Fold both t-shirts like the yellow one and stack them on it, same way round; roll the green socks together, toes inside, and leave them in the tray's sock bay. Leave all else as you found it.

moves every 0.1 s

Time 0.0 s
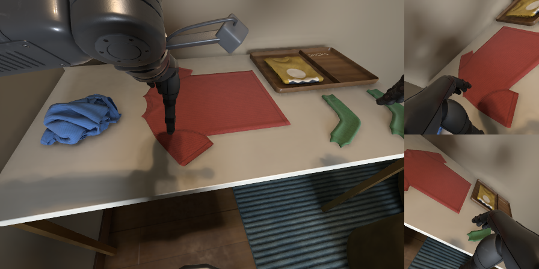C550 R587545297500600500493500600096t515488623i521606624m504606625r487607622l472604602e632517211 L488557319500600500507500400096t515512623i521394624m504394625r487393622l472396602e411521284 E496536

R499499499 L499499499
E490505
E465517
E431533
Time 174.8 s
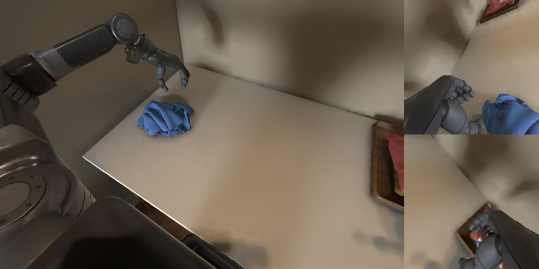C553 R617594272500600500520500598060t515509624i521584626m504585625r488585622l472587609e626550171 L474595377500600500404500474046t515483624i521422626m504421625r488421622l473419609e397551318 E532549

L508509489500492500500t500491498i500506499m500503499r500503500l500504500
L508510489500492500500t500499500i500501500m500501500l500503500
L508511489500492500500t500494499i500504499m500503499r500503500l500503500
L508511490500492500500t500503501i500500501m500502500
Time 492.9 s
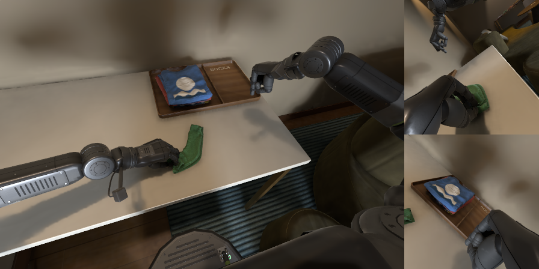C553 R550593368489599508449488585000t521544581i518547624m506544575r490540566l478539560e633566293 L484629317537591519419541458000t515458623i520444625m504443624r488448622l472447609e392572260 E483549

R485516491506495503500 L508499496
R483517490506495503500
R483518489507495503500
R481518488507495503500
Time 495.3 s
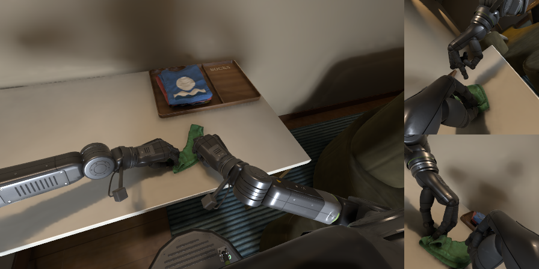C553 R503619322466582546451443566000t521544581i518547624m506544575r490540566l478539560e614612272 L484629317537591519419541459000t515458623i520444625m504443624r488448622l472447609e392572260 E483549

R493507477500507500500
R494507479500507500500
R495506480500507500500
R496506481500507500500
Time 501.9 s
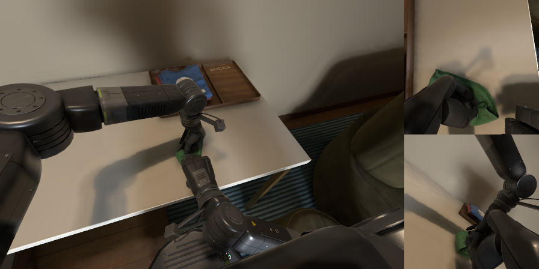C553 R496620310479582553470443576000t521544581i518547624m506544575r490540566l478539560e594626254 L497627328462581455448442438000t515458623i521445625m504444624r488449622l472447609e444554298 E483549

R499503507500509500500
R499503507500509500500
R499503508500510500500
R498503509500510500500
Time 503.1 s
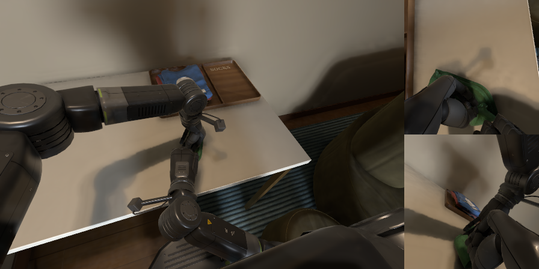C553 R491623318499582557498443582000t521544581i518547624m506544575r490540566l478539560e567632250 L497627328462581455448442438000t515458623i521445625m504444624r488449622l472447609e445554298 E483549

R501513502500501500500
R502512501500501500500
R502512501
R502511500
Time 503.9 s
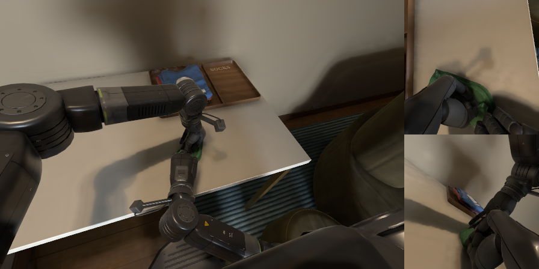C553 R491629319500582557499443582000t521544581i518547624m506544575r490540566l478539560e569632249 L497627328462581455448442438000t515458623i521445625m504444624r488449622l472447609e445554298 E483549

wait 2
Ri499502501 Li499511496
R502502502
hold
Ll500501500
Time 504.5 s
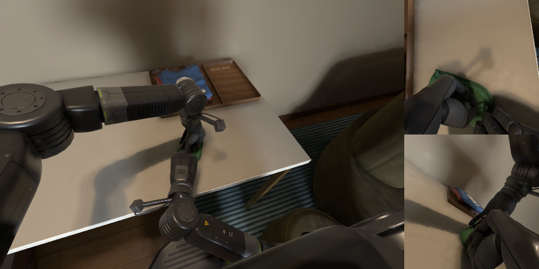C553 R491629319500582557499443582000t521544581i517548625m506544575r490540566l478539560e569632249 L497627328462581455448442438000t515458623i520445625m504444624r488449622l472447609e445554298 E483549

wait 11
Ri500499500
hold
hold
hold
hold
L502501503
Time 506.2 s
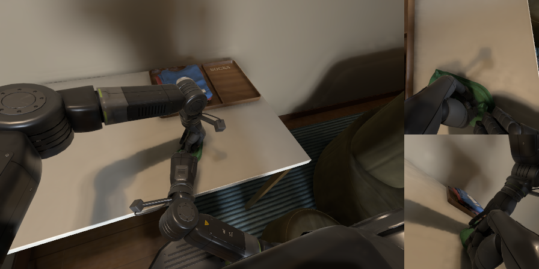C553 R491629319500582557499443582000t521544581i517547624m506544575r490540566l478539560e569632249 L497627328462581455448442438000t515458623i520445625m504444624r488449622l472447609e445554298 E483549

Lt502490496i500507497m500503499r500498500l500497500
L502500504t501500499i501501499m500500501r500494500l499494500
L502499504t500507501i501497500m500497501r500492500l501493500
L503498504t500509502i500494501m500496501r500492500l500493500
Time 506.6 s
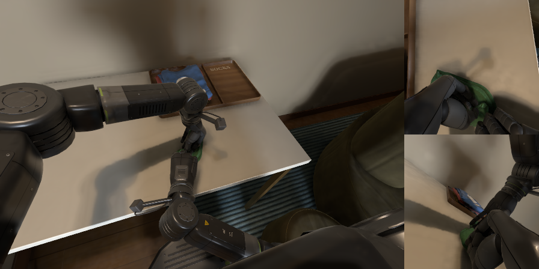C553 R491629319500582557499443582000t521544581i517547624m506544575r490540566l478539560e569632249 L497626329462581455448442438004t515462623i521443625m504442625r488443622l472441609e445553298 E483549

L503498503501500500500m500497500
L503498503t500505501i500496500m500497500r500496500l500496500
L503497504501500499500t500502500
L503496503501500499500t500502500i500498500m500498500r500498500l500497500
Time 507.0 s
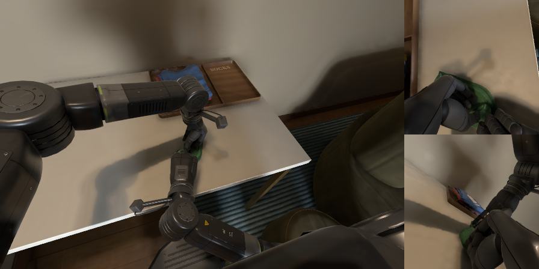C553 R491629319500582557499443582000t521544581i517547624m506544575r490540566l478539560e569632249 L498625329463582457447443437015t515468625i521438625m504438625r488438622l473436609e446553298 E483549

L502495503502500498500m500498500r500498500
L502494502503500498500l500498500
L501494502503500497500e464488492
L499493499505501496500
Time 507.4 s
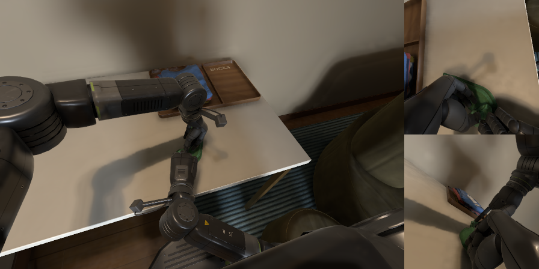C553 R491629319500582557499443582000t521544581i517547624m506544575r490540566l478539560e569632249 L498622330466585460445448435017t515469625i521437626m504437625r488436622l472434609e443551298 E483549

L497493497507502494500
L497496497506501495500
Lt500502500
L501501501t499504500
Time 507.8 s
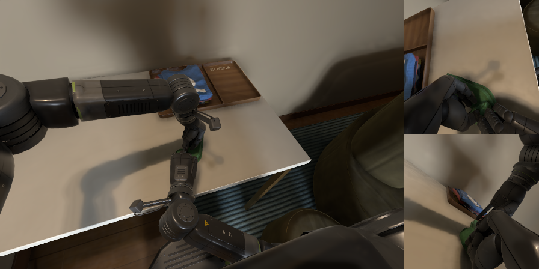C553 R491629319500582557499443582000t521544581i517547624m506544574r490540566l478539560e569632249 L498620328471590466442455432014t515466624i521437626m504437625r488436622l472434609e437548296 E483549

Lt499506501
hold
Lt500507501
R502504501m501500500 Lt500508501
R503506501
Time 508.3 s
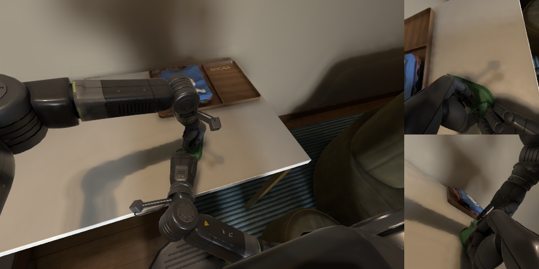C553 R491629319500582557499443582000t521544581i517547624m506543574r490540566l478539560e569632249 L498620328471589466442455432014t515466623i521437626m504437625r488436622l472434609e437548296 E483549

R503507501 Lt500509502
hold
R502504502i500501500 Lt501508502
Lt502507502
R502502501
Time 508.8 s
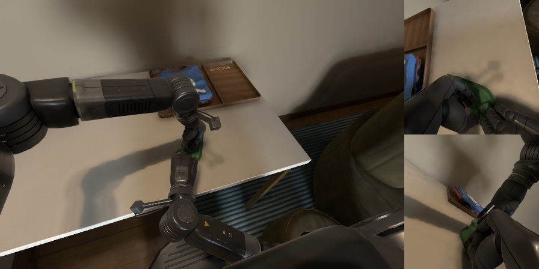C553 R491630319500582557499443582000t521544580i518546624m507543573r490540566l478539560e569632249 L498620329470589466442455432018t513471625i521437626m504437625r488436622l472434609e437548296 E483549

R502498500i500502501m499501501 Lt503506501
R503495499 Lt504505501
R503493498i499503501m499502502
R503493498i499501500 Lt505503500
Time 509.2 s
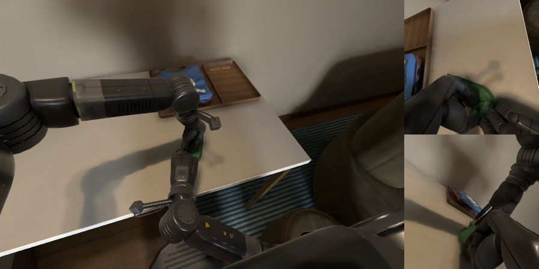C553 R491628318500582557499443582000t521544581i517549625m506543574r490540566l478539560e569632249 L498620329470589466442455432021t514473625i521437626m504437625r488436622l472434609e437548296 E483549

R503494498 Lt504501500
R503497498
Lt502500500
R502502500i500499500 Lt501499500
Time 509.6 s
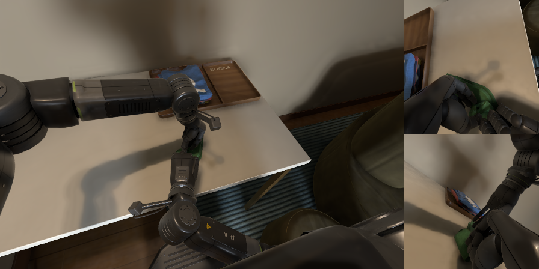C553 R492626317500582557499443582000t521544581i517548624m506544575r490540566l478539560e568632248 L498620328470589466442455432021t517473625i521437626m504437625r488436622l472434609e437548296 E483549

hold
Lt500498500
hold
Lt499498500
Rm500499499
Lt499499500
R502502500 Lt499499500
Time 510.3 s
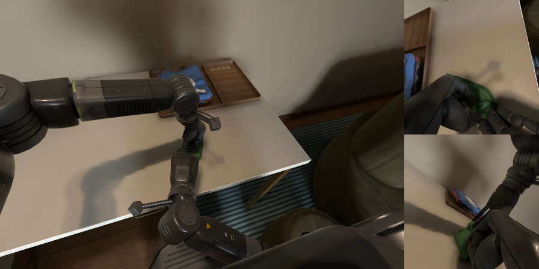C553 R492626317500582557499443582000t521544581i517547624m506544574r490540566l478539560e568632248 L498620328470589466442455432018t516470625i521437626m504437625r488436622l472434609e437548296 E483549

R504499498500497500500
R506496495500494500500
R508495493500492500500e494500503
R508495493500492500500e496500504
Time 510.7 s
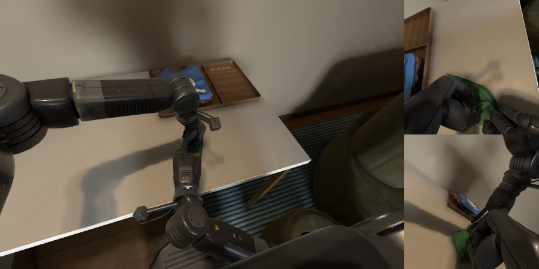C553 R493623315495582557492443582000t521544581i517547624m506544574r490540566l478539560e572631248 L498620328470589466442455432017t515469625i521437626m504437625r488436622l472434609e437548296 E483549

R508496493500491501500
R508498492499490500500
R509500492499489500500
R509501493500489500500 Lt500501500i500499500
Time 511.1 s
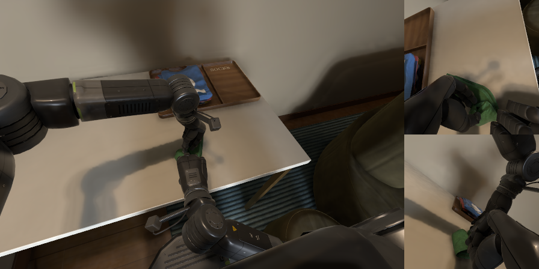C553 R495621312487582555481443580000t521544581i517547624m506544574r490540566l478539560e581630250 L498620328470589466442455432017t515469625i521437626m504437625r488436622l472434609e437548296 E483549

R509501494500489500500 L500500501502501499500
R508502494500489500500 L499499500503501497500m500499500r500499500l500499500
R507502494500490501500 L498498499504501496500
R507503495500491501500 L498499498505501496500t500501500i500499500m500499500r500499500
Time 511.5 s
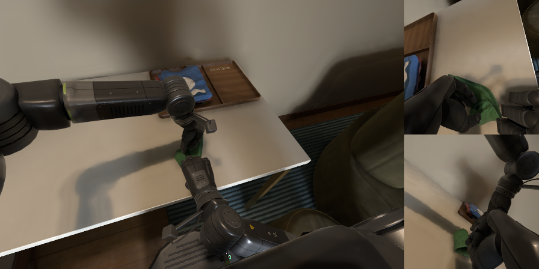C553 R497621309479582553469443576000t521544581i517547624m506544574r490540566l478539560e592627253 L497620328474592471439461431019t515470625i521436626m504436625r488435622l472433609e433548295 E483549

R507503496500492500500 L499499498505502496500
R506503498500494500500 L499499498505502495500t500501500i500498500m500499500r500499500l500499500
R505503499499496500500 L498499498506502495500
L497499497506502494500t500502500i500498500m500498500r500498500l500498500
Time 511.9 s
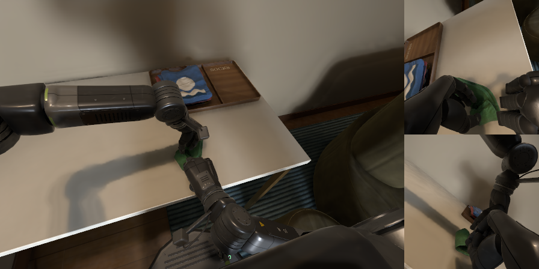C553 R498620307475582551463443574000t521544581i517547624m506544574r490540566l478539560e599624255 L496619327479596479435471430022t515471625i521434626m504435625r488434622l472432609e427548293 E483549

R503503501500500500500 L497500496506503494500
L497501496506503494500m500498500r500498500l500498500
L497501496507503494500t500502500i500499500
L496501496507503493500i500498500m500498500r500498500l500498500
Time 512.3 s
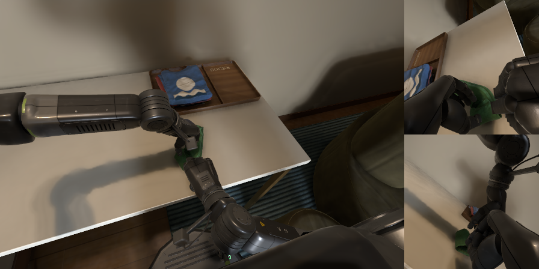C553 R498620307475582551463443574000t521544581i517547624m506544574r490540566l478539560e599624255 L495618325487599489430483431026t515474625i521433626m504433625r488432622l472430609e420549290 E483549

L496502495506504493500t500502500m500498500l500498500
L496503495506504493500i500498500r500498500
L496504495506504494500t500503500i500498500m500498500r500498500l500498500
L496505495505504494500t500502500
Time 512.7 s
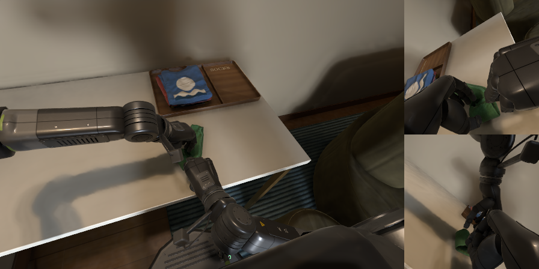C553 R498620307475582551463443574000t521544581i517547624m506544574r490540566l478539560e599624255 L493619323496600497426495433029t515475625i521431626m504431625r488430622l472429609e412553285 E483549

L497506496505503494500t500503500i500497500m500497500r500497500l500497500
L497506497505502494500i500498500m500498500r500498500l500498500e463507469
L497508497504501495500t500503500i500497500m500497500r500497500l500497500
L498509498503500496500i500499500r500499500
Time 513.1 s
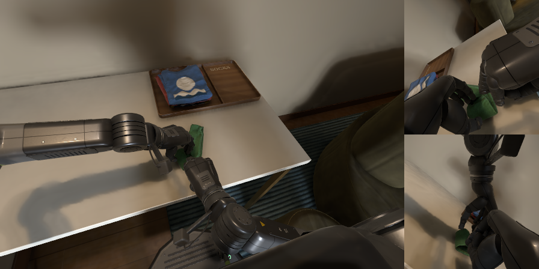C553 R498620307475582551463443574000t521544581i517547624m506544574r490540566l478539560e599624255 L492620322504600504424506436035t515478625i521428626m504428625r488427622l472426609e406556281 E483549

L499509499502500497500t500503500i500498500m500498500r500498500l500497500
L499510499502500497500
L500513500503500496500i500498500m500498500r500498500
L501516500504500496500
